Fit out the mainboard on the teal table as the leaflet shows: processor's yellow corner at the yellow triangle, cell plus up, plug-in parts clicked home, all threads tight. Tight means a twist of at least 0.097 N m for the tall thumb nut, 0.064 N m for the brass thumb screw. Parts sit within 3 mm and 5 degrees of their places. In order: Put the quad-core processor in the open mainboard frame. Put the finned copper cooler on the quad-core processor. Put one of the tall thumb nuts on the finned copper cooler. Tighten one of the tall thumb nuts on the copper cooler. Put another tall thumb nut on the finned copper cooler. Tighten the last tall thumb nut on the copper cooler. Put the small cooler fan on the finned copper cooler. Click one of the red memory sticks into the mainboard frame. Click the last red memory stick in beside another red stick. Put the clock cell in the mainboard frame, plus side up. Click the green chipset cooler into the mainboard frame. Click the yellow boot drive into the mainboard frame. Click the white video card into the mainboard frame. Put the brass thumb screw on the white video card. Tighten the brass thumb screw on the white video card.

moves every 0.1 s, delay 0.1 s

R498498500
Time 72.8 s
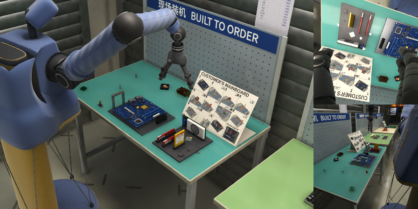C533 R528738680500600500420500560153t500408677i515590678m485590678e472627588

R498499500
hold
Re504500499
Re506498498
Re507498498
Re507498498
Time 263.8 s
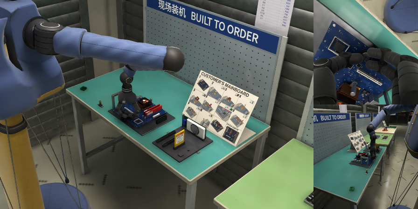C533 R460816711500600500403500524006t500483659i515512660m485511660e517682632

R500500501
R501502502
R500503502
R499503501
R499503500
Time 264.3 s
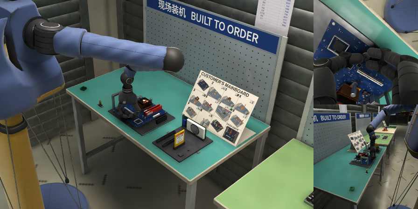C533 R461817711500600500403500524006t500483659i515512660m485511660e517683633

R499503500
R499503500
R499502500
R499502500
R499503500
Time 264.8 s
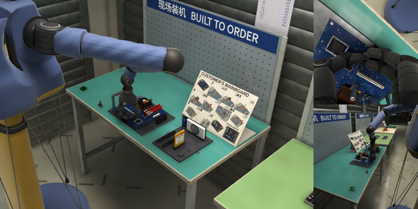C533 R461819711500600500403500524006t500483659i515512660m485511660e516684633

R498503500
R499498500
R499498500i500496498m500499500
hold
hold
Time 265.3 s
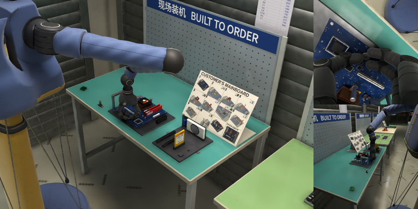C533 R461820711500600500403500524006t500483658i515512660m485511660e516685633

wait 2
Rt500502499i500498499
Rt500501500i500499500m500499500
Rt500499500i500501500m500502500
Rt500497500i500503500m500503500
Rt500496500i500504500m500505500
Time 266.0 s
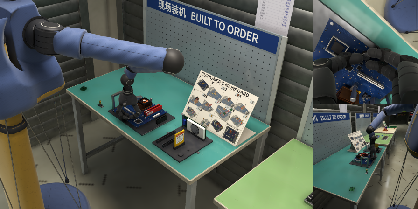C533 R461820711500600500403500524007t500483659i515512660m485511660e516685633

Rt500498500i500505500m500505500
R498499500m500504500
Ri500502500
R498497500
R499492500t500501500
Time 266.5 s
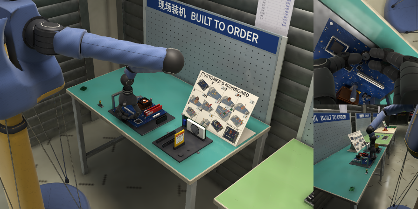C533 R461820711500600500403500524015t500480659i515517660m485517660e516685633

R499490500
hold
hold
hold
hold
Rt500503500i500496500m500496500
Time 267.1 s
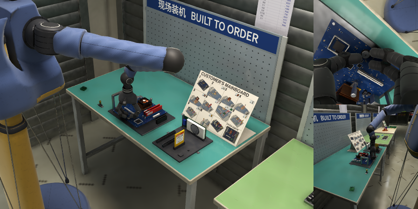C533 R461817711500600500403500524015t500481659i515518660m485517660e516684632

Rt500505500i500495500m500495500
Ri500495500m500495500
Rt500504500i500495500m500494500
Rt500504500i500495500m500495500
Ri500495500m500495500
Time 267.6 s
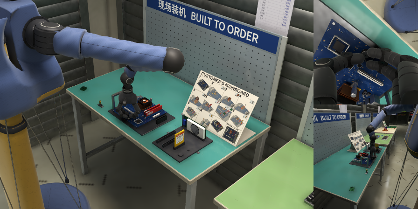C533 R461817711500600500403500524003t500486659i515511660m485511661e516683632

Rt500504500i500496500
R499501500t500499500i500499500m500499500
R498503500t500502499i500498499m500498499
R498504500t500503498i500497498m500496498
R499503500t500505498i500496498m500495498
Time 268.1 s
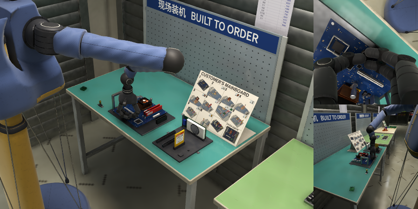C533 R461818711500600500403500524000t500489658i515507660m485507660e516684633

R499503500t500504498
R498504499t500502499m500499499
R498505499t500502499m500498499
R498506499i500498500
R498508500
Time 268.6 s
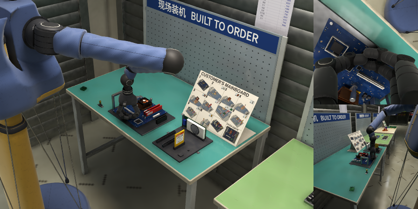C533 R461820711501600500403501524000t500492656i515505658m485505659e516685633

R498509500
R499499500
hold
Rt500503500
hold
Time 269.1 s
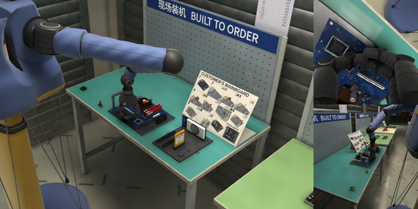C533 R461820711500600500403500524000t500492656i515504658m485504659e516685633

hold
hold
R489493501t500501499i500499499m500499499
R478486504500501500500t500493502i500508501m500508501
R464485509500502500500t500481502i500519501m500519501
R452489513500502500500t500477502i500522501m500523501e501508541
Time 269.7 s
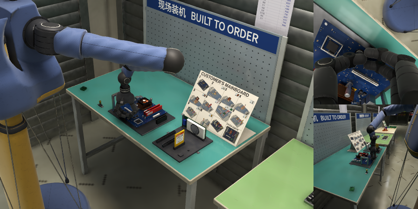C533 R456816713500600500403500525000t500489658i515508659m485508659e517685635

R443492515499503500500t500481501i500521501m500521501e499512557
R440494518499503500500m500513500e496515566
R440495520500503500500e491515571
R443496520500503500500i500503500e486514572
R445496523500503501500t500499500e481514570
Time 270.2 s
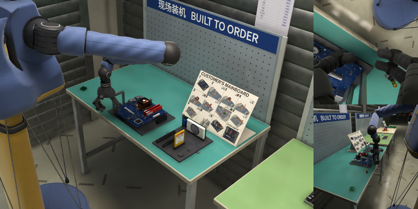C533 R426813722501600501405501531044t500466659i515532660m485532660e515692668

R448497526499503501500e478514568
R451498531499503500500e474512568
R452498537500503500500e470510566
R455498543500503500500e468507561
R458498548500503501500e466505555
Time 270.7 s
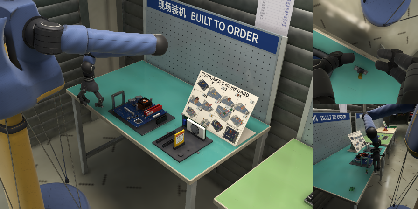C533 R400813739500600500407500536045t500465659i515533660m485533660e501698708

R463498552500503500500e467491555
R469498555500504500500e467472556
R474499557500503500500e468463552
R479499559501503501500e472474538
R483499562501503501500
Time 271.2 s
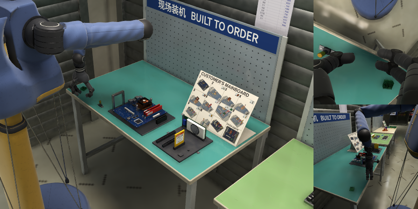C533 R383812769501600499409501542045t500465659i515533660m485533660e481690741

R487499562501503501500
R488499559501503500500
R491500552501503500500
R493500542e484498514
R495499531501501500500
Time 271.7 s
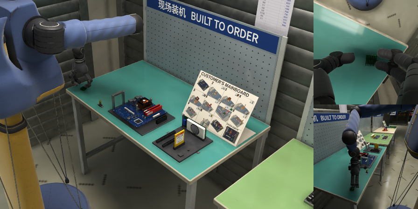C533 R377813799500600499412500547045t500465659i515533660m485533660e467688755

R497499520
R498499509
hold
hold
hold
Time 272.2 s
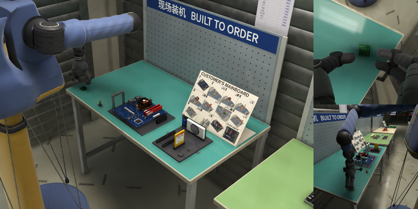C533 R376812806500600500412500548045t500465659i515533660m485533660e463687758

hold
hold
R499500500
R499501500
hold
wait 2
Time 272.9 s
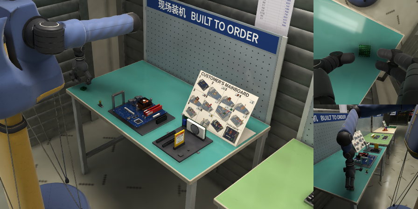C533 R376813806500600500412500547045t500465659i515533660m485533660e463687758

R500507502500501500500
R501516504500502500500
R501520503
R501520501
R500517500
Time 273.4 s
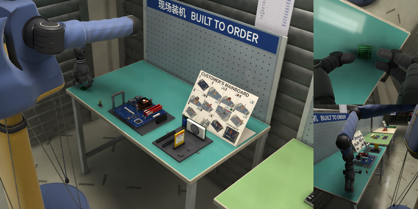C533 R377820808500600500413500549045t500465659i515533660m485533660e462691758

R498511500
R498505500
hold
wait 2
Rt500503500i500495500m500495500
hold
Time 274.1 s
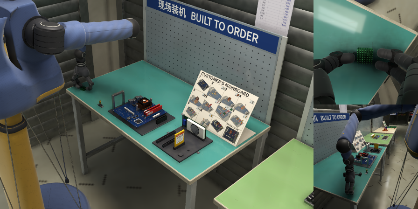C533 R377824808500600500413500549045t500465659i515533660m485533660e462695757

Rt500504500i500495500m500495500
Rt500505500i500495500m500495500
Ri500495500m500495500
Rt500504499i500495500m500495500
Rt500499499i500495500m500500499
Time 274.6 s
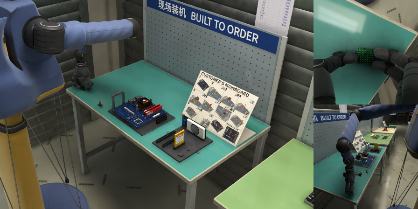C533 R377824808500600500413500549032t500471659i515526660m485525660e462695757

Rt500501498i500499499m500499499
Rt500504497i500497498m500496498
Rt500509497i500495497m500493498
Rt500508497
Rt500509498i500493498m500493498
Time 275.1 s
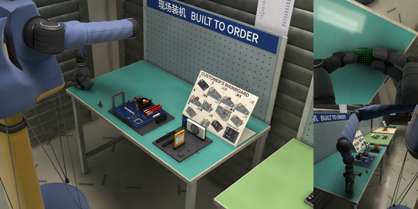C533 R377824808500600500413500549030t500472658i515524660m485524659e462695757

Rm500492497
Rt500508497i500492497
hold
R500496495
R501490487500501499500
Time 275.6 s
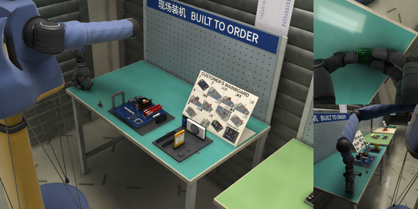C533 R377824808500600500413500549029t500472659i515523660m485523660e462695757

R504487475500502499500e514492491
R507490461500502500500e521494484
R511493449500503500500e528496477
R514493441500504500500
R516493438499504500500
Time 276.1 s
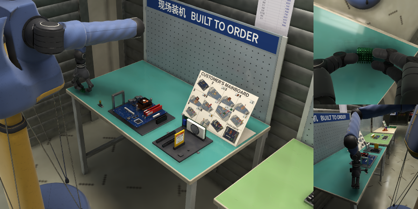C533 R381820792500600501415500552029t500472659i515523660m485523660e471692751

R518494438499504500500
R521495439499504500500e532498464
R524496440499504500500e532497461
R527495443499504499500e534497457
R532495444499504499500e536497449
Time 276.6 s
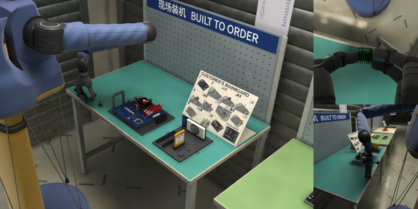C533 R392817759500600501419499558029t500472659i515523660m485523660e488692732

R536495448499504500500e536493442
R541496451499504500500e538490433
R545496456499505500500e536488426
R546497462499504499500e532489424
R547497467499504499500e528486422
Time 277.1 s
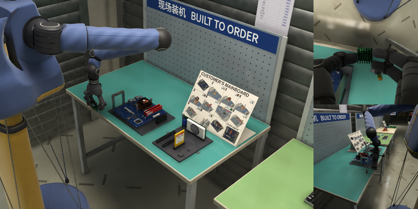C533 R413815731500600501424500565029t500472659i515523660m485523660e507688700

R550497471499504500500e522484418
R551496474500504500500e518481416
R554497476500504499500
R556497477500504499500
R557498479499503499500e503486424
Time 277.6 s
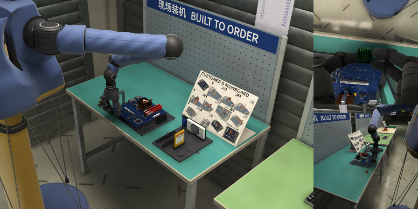C533 R440814715500600501429500570029t500472659i515523660m485523660e518679658

R558498481500503499500e498485431
R552499485500503499500e496488445
R543500487500503499500e495491458
R532500491500502499500e496495468
R522501494500502499500e496503474
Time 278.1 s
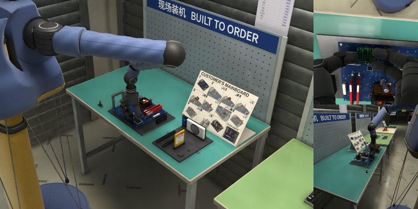C533 R469814705500600500433500574029t500472659i515523660m485523660e517673626

R511501497e497506485
hold
hold
hold
hold
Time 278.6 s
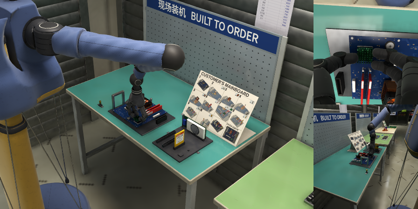C533 R475815704501600500434501575029t500472659i515523660m485523660e515674620

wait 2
R499498500
hold
R498498500
hold
Rt500510496i500491496m500490495
R500500501500498500500t500515493i500487494m500486493
R502502501500496500500t500516493i500486494m500485493
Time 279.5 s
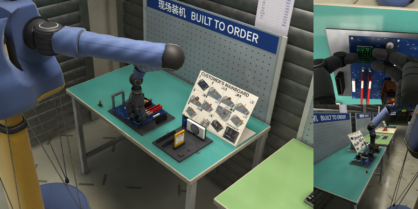C533 R475815704501600500434501575028t500472659i515523660m485523659e516674620

R502503501500496500500t500517492i500486494
R501504501500497500500
R500504501
R499503500
R498503500
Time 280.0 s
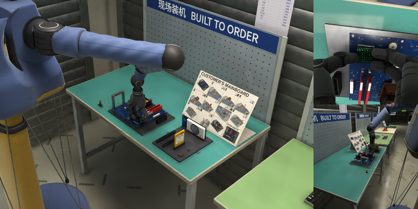C533 R476817704501600500430501571027t500472659i515522660m485522659e516675621

R498503500
R498505500
R499506500
R499507500
R499508500
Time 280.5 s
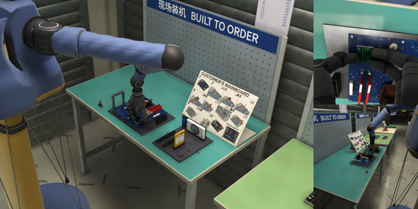C533 R476818704501600500430501571027t500473658i515522659m485522659e516675622

R499498500
hold
hold
R499500500
hold
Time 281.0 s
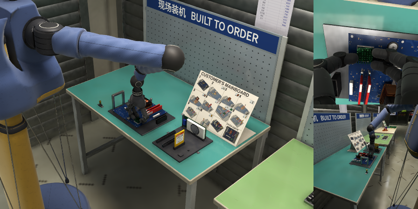C533 R476818704501600500430501571027t500473658i515522659m485522659e516676621

hold
R500501500
R500503500
R499505499
R499506499
R500508499
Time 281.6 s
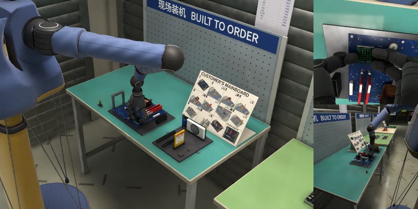C533 R476818704501600500430501571027t500473658i515522659m485522659e516676621

R500510499
R499511499
R499513499
R499499500500500500500
Rm500487497
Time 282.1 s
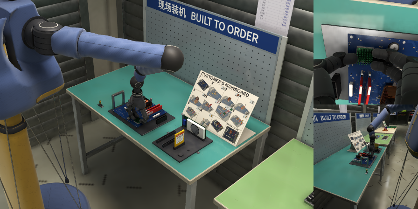C533 R476819704501600500430501572028t500472657i515522658m485522658e516676622

hold
R499500500t500517492i500485494m500486494
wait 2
Rt500516493i500486495m500486495
Rt500508497i500493498m500493498
R499500500t500499500i500499500m500499500
R499499500t500498500i500501500m500501500
R500498499t500498500i500503500m500503500
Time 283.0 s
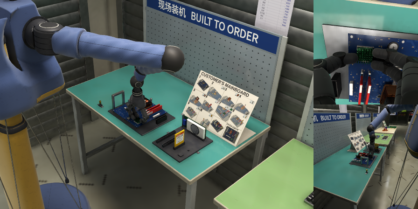C533 R476819704501600500430501572030t500471658i515523660m485523659e515676621

R500495499t500497500i500504500m500504500
R499491500t500494500i500508500m500508500
R498489500t500496500i500507500m500508500
R498489500i500505500m500505500
hold
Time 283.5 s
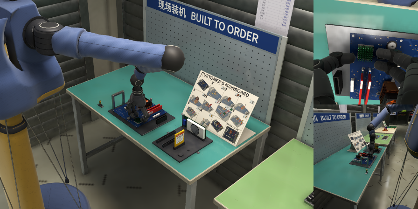C533 R476815704501600500430501572044t500466658i515532660m485532660e515675620

R499497500
hold
hold
R507492492t500506500i500492500m500492500
R518486482i500489500m500489500
R527483472t500506500m500494500e488489451
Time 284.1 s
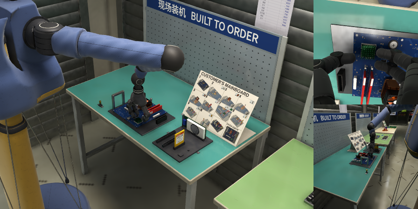C533 R479813702501600500430501572038t500468658i515529660m485529660e515674617

R533483466i500495500m500495500e485487446
R538483463500501501500t500502500i500498500e481488444
R542482461t500502500
R542482459t500504500
R542483459t500501500i500499500m500499500
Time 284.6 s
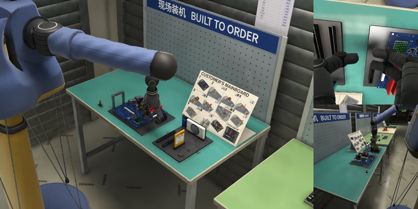C533 R498804683500600501431499572026t500474658i515522660m485522660e506668589

R542483459499501499500t500504498i500495498m500496498
R542484460t500501500i500499500m500499500
R542484460t500505499i500497499m500497499
R540485461499501500500t500500501i500502501m500502501
R534487466i500502501m500502501
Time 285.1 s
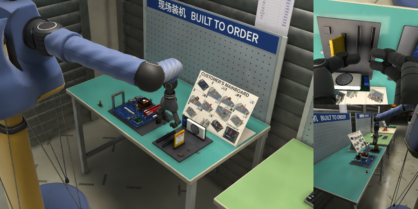C533 R521796660499600501431499573019t500478657i515519659m485519659e492668567

R528488472
R521491479
R514493486
R507496493500501499500
hold
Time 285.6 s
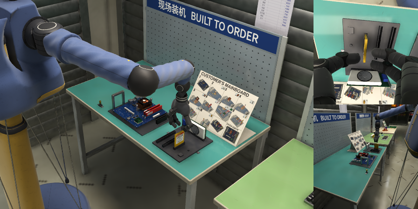C533 R534791648499600500432499573022t500477658i515521660m485521660e486668559

hold
hold
R497507501499500499500
R496516502
R497520502499501499500
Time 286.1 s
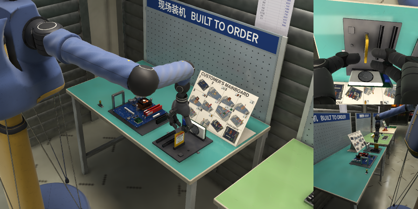C533 R533794648500600500433500574022t500477658i515521660m485521660e486668559

R498519502
R498515501
R498510500
R498504500
R498500500
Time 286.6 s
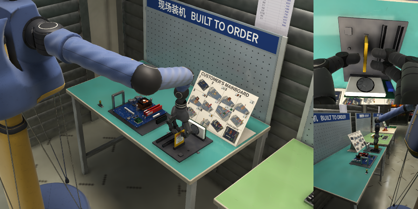C533 R533803649500600499433501574022t500477658i515521660m485521660e489669563

hold
hold
Rt500505500i500496500m500496500
Ri500495500m500495500
Rt500505500i500495500
Rt500503500i500495500m500495500
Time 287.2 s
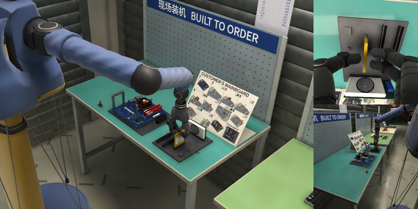C533 R533803649500600499433501574016t500480658i515518660m485519660e489669563

Rt500503500i500495500m500495500
Ri500495500m500495500
Rt500503500i500495500m500495500
Rt500504500i500495500m500495500
Rt500499500i500500499m500499500
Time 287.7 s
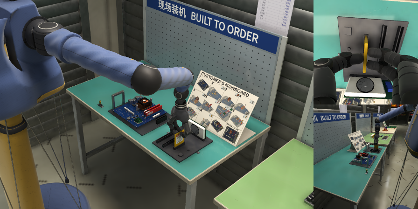C533 R533803649500600499433501574005t500484658i515512660m485512660e489669562

Rt500502498i500497498m500498498
Rt500506496i500495497m500495497
Rt500509495i500492496m500493496
Ri500493496
Rt500509495i500492496
Rm500493497
Rt500509496
hold
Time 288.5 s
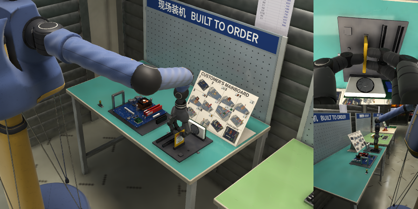C533 R533803649500600499433501574002t500486658i515510660m485510659e489669562

R498497500
R498489500
R498481502
R495479511
R490483521
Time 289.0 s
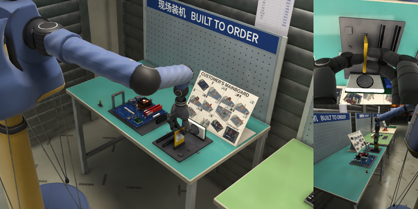C533 R533798650501600500433501574002t500486658i515510660m485510660e488669561

R486488534e516496520
R482491543
R479492551
R476493553500500501500
R476493554
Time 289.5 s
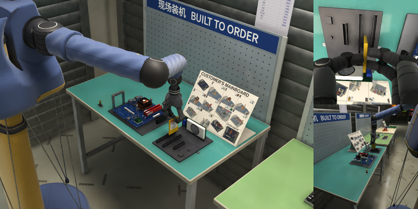C533 R525793671501600499433501574002t500486658i515510660m485510660e497667573

R476494553
R478495551
R479496549501500501500
R481498543
R484499536
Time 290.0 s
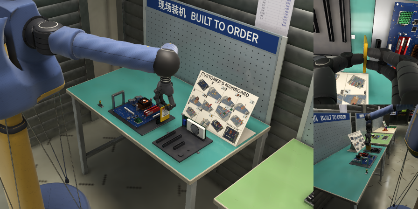C533 R514792698500600500433500575002t500486658i515510660m485510660e508668596

R488501526
R491502517
R495501509
hold
hold
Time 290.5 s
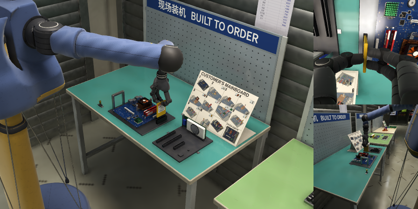C533 R510793709500600500433500574002t500486658i515510660m485510660e513669608

hold
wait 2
Rm500492495
hold
hold
R500499500
